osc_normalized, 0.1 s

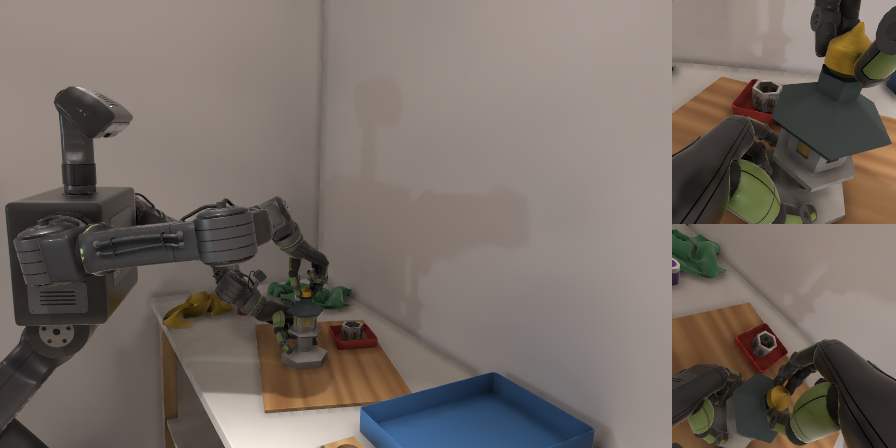R 501 37 185, -2 2 -100, 87 49 -1, 21, tips 16 29 124, 24 67 125, 6 65 125, -10 40 65, -22 39 59. L 493 58 39, 40 -55 -74, -81 -58 -1, 46, tips 23 -5 124, 18 -89 125, 6 -44 73, -10 -41 65, -22 -39 58. Base. Camera 394 -1138 569, 15 97 -18, 99 -14 3

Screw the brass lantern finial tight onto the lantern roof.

[-0.002, 0.000, -0.007, -0.009, 0.011, -0.127, 0.93, 0.007, 0.050, -0.027, -0.001, -0.032, -0.013, 0.000, -0.025, -0.014, 0.000, 0.000, 0.000, 0.000, 0.000, 0.000, 0.000, 0.000, 0.000, 0.000, 0.000, 0.000, 0.09, 0.000, 0.000, 0.000, 0.000, 0.000, 0.000, 0.000, 0.000, 0.000, 0.000, 0.000, 0.000, 0.000, 0.000, 0.000, 0.000, 0.000, 0.000]
